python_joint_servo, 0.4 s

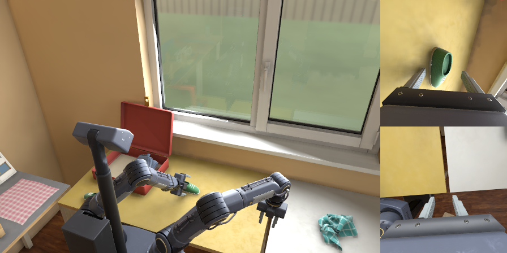R joints -65 -14 -99 84 -26 85 -36, 279 -542 202, 0 10 -99, 1 -99 -10, 44. L joints -76 65 -51 111 -7 -9 143, 513 -58 51, 74 -13 -66, 67 0 75, 90. Torso joints 418. Base. Camera -674 -630 1245, 78 35 -52, 39 -92 -3
right.servo_j([-1.131, -0.251, -1.733, 1.469, -0.452, 1.482, -0.625])
right.gripper.move(0.044)
left.servo_j([-1.323, 1.128, -0.884, 1.940, -0.121, -0.155, 2.496])
left.gripper.move(0.090)
torso.move(0.418)
base.move(0.000, 0.000, 0.000)

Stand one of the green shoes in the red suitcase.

right.servo_j([-1.131, -0.252, -1.733, 1.468, -0.452, 1.482, -0.626])
left.servo_j([-1.195, 0.997, -0.760, 1.866, -0.199, 0.016, 2.442])
